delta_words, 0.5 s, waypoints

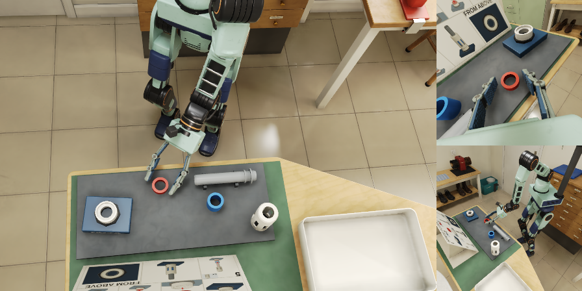R -45 1177 376, -40 60 -70, -87 0 50, 68. Camera 1216, 9 92 39, 99 -10 0

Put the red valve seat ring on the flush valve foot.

R right 0 close 32
